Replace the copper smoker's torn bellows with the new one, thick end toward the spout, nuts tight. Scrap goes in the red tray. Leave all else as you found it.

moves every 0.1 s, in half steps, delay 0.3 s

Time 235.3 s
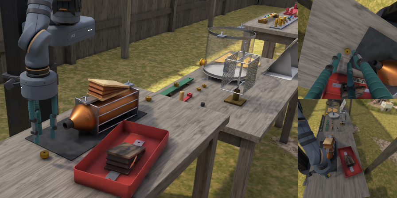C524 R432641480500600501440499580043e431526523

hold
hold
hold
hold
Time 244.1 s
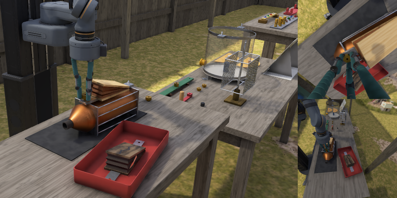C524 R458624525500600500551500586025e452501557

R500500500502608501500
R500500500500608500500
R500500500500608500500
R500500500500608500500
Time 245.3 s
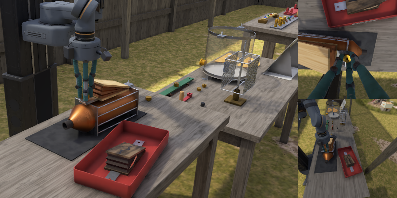C524 R457624525499600500511500401025e454504562

R502502501500594500500
R504502502500576500500
R504502502500544500500
hold
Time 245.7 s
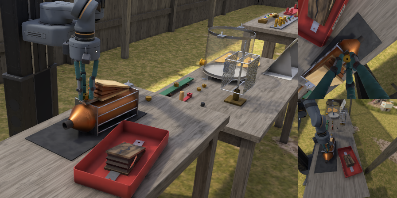C524 R457624525499600500435500424025e454506563

R502502501500502500500
hold
R500500500
hold
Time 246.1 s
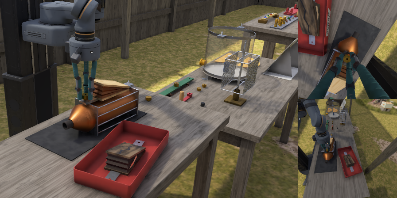C524 R457624525499600500417499444025e454506564

hold
hold
R500500500500500500510
hold
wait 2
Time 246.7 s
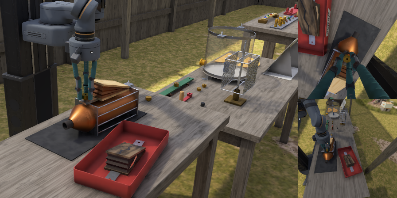C524 R457624525499600500417500445025e454506564

R500500500500498500500
R502500501500480500500
R503502499500458500500
R503502499500428500500
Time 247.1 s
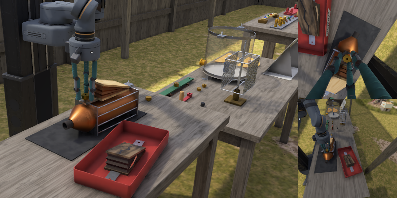C524 R457624525499600500417500445036e454506564

R500500500500400500500
R499500502501386498500
R500500500501384498500
R500500500500384500500
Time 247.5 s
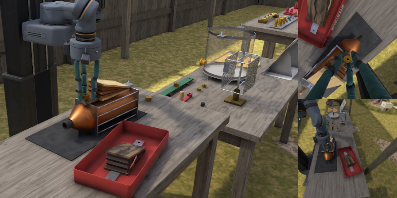C524 R458624525499600500447500415035e455506563

R500500500500384500500
R500500500500384500500
R498500499500384500500
R498500499501384498500
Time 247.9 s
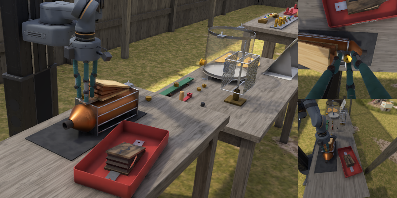C524 R458624525499600500532500405035e454504562

R500500500501382498500
R500500500500384500500
R500498500500384500500
R500498500500384500500
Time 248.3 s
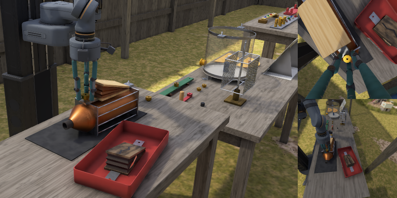C524 R457624525500600500594500465035e454503560

R500500500500382500500
R499502502500384500500
R500500500500384500500
R500500500502384501500
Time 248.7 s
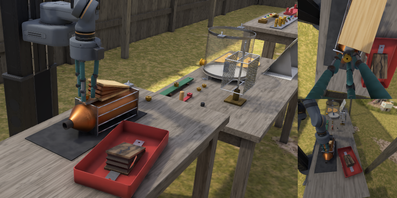C524 R458624525500600500586501551035e453502558

R500500500502382501500
R500500500501384498500
R500500500501388498500
R500500500500406500500
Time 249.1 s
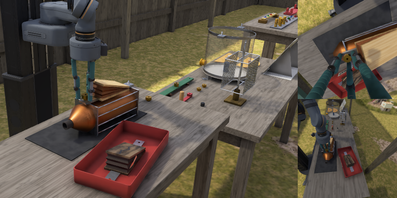C524 R458624525499600500514500599035e452500556

R500500500500432500500
R500500500500460500500
hold
hold
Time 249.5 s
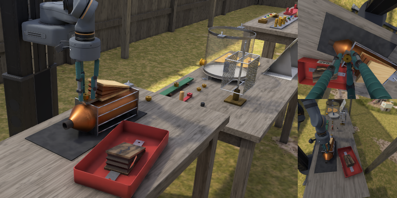C524 R458624525500600500441500581035e451499554

R500500500500502500484
hold
R500500500500500500500
hold
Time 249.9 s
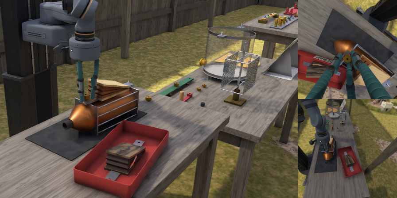C524 R457624525500600500432500573035e450499554

hold
hold
R502500501500502500500
R502500501500522500490
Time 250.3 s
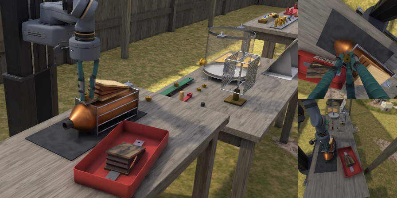C524 R457624525500600500432500573026e450499554

R502500501500550500500
R502500501500578500500
R500500500500598500500
R500500500500606500500
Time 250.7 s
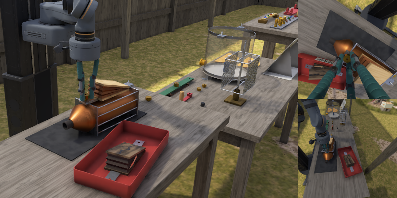C524 R457624525500600500441500581025e451499554

R500500500500608500500
R500500500500608500500
R500500500500608500500
R500500500500610500500
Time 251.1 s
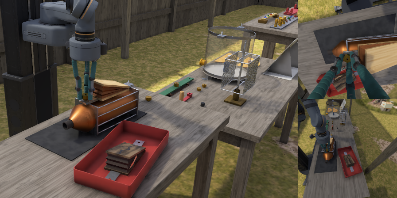C524 R457624525500600500512500599025e451500555

R500500500500610500500
R500500500500608500500
R500500500500608500500
R500500500500608500500
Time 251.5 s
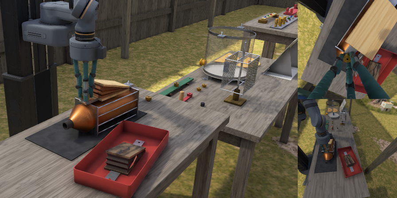C524 R458624525500600500581500558025e452501557

R500500500500608500500
R500500500500610500500
R500500500500608500500
R500500500500608500500
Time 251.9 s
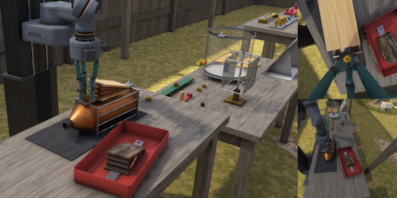C524 R458624525500600500598500479025e453502559

R500500500500608500500
R500500500500610500500
R500500500500610500500
R500500500500608500500
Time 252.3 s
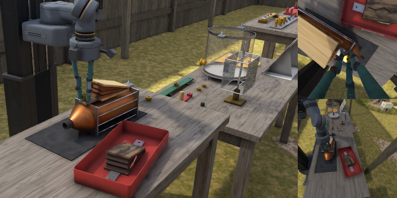C524 R458624525500600500551500414025e454503560

R500500500500608500500
R500500500500610500500
R500500500500608500500
R500500500500594500500
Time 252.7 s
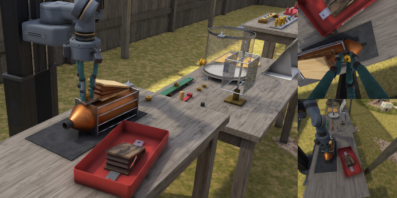C524 R458624525500600500471500404025e454505562

R500500500500574500500
R500500500500544500500
hold
R500500500500504500500
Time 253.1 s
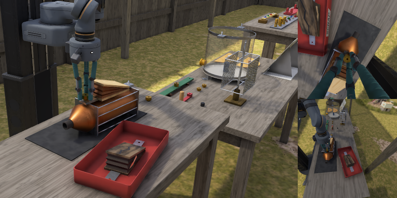C524 R457624525500600500413500450025e454506563

hold
hold
R500500500500498500510
hold
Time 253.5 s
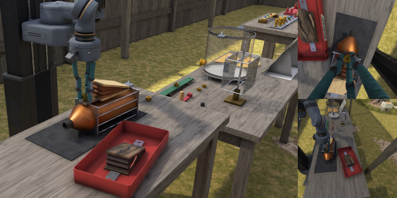C524 R457624525500600500407500463025e454506564

hold
hold
hold
R500500500500476500500
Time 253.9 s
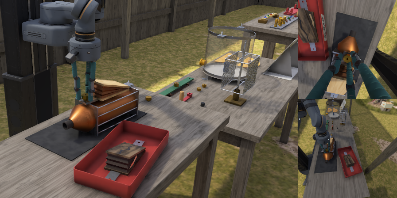C524 R457624525500600500407500462036e454506564

R500500500500446500500
R500500500500418500500
R500500500500396500500
R500500500500386500500
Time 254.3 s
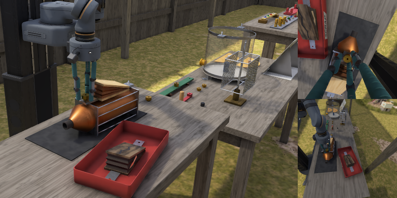C524 R457624525500600500413499450035e454506563

R500500500500384500500
R500500500501384498500
R500500500501384498500
R500500500500384500500
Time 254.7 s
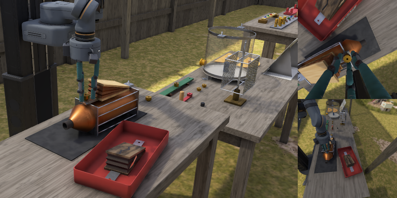C524 R457624525499600500474500403035e454505562

R500500500500382500500
R500500500500384500500e499498497
R500500500500384500500
R501500503500382500500
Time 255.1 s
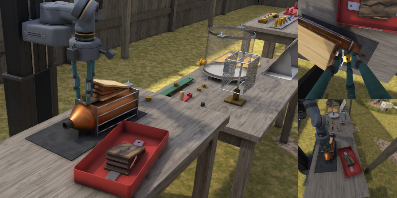C524 R458624525500600500559500419035e454504560

R500500500500384500500
R498500499500384500500
R500500500501384498500
R500500500501384498500
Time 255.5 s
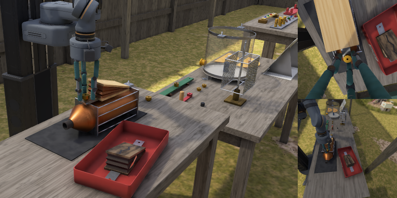C524 R458624525499600500600500495035e454503559

R500500500500384500500
R500500500500384500500
R500500500500384500500
R500500500500384500500
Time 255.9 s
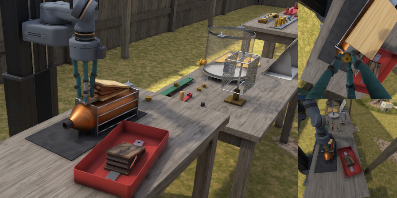C524 R457624525500600500567500574035e452501557

R500500500500384500500
R500500500500390500500
R500500500500402500500
R500500500500436500500
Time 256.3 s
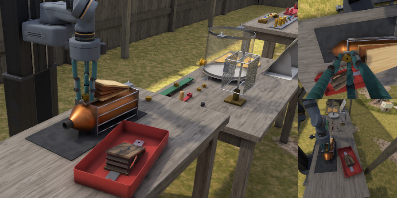C524 R458624525500600500484500599035e451500555

hold
hold
R500500500500500500484
hold
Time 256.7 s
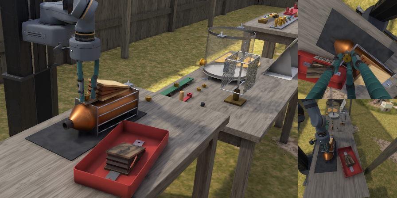C524 R458624525500600500432500573035e451499554

hold
hold
hold
hold
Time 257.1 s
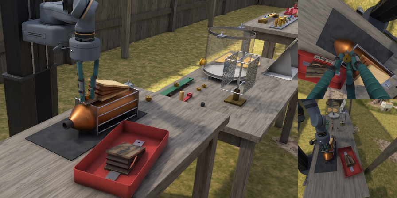C524 R458624525500600500431500573027e451499554

R500500500500502500500
R500500500500522500490
R500500500500550500500
R500500500500578500500
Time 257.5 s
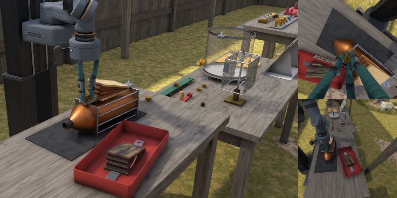C524 R458624525500600500431500573026e450499554

R500500500500596500500
R500500500500606500500
R500500500500608500500
R500500500500608500500
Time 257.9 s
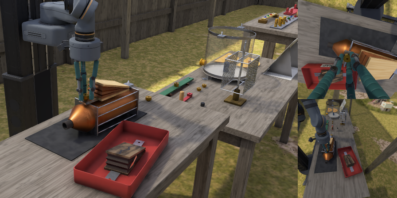C524 R458624525500600500470500595025e451500554

R500500500500608500500
R502500501500610500500
R502500501500608500500
R502500501500608500500
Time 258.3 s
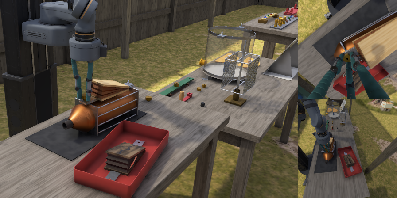C524 R457624525500600500550500587025e452501556

R502500501500610500500
R502500501500610500500
R502500501500608500500
R502500501501608498500
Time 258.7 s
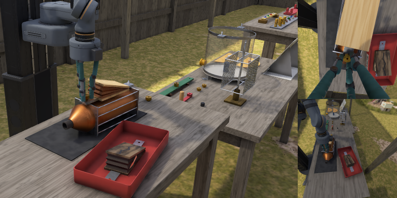C524 R457624525500600500598500521025e453502558

R502500501501608498500
R502500501500610500500
R502500501500610500500
R500500500500610500500
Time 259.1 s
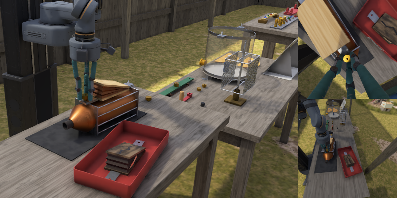C524 R457624525500600500582500442025e453503560

R500500500500610500500
R500500500500608500500
R500500500500608500500
R500500500500610500500
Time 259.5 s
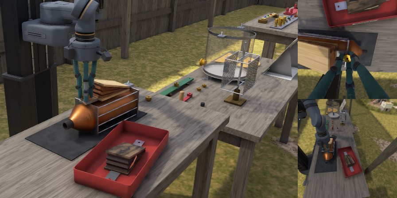C524 R457624525499600500511500401025e454504561

R500500500500608500500
R500500500500592500500
R500500500500572500500
R500500500500544500500
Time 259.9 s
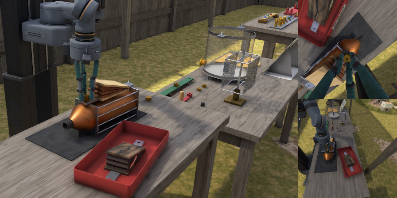C524 R457624525499600500434500425025e454505563

hold
hold
R498500499500500500510
hold
